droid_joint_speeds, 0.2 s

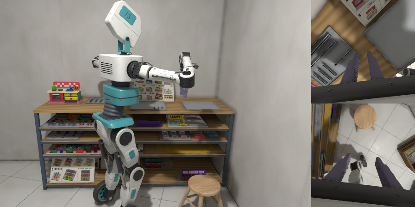R joints 71 72 -50 123 -83 111 -101, 352 -328 240, 0 0 -100, -48 -88 0, 70. L joints 70 82 -56 107 -92 105 43, 385 460 216, 0 6 -100, 34 -94 -5, 24. Torso joints 387. Base. Camera -736 -1365 565, 61 75 -26, 78 -62 2

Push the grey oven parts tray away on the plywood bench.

[0.02, -0.01, 0.01, -0.01, 0.02, 0.02, 0.01, 0.45, 0.45, -0.58, -0.45, -0.56, -0.05, 0.01, -0.54, 0.82, -0.009, 0.000, 0.000, 0.00]
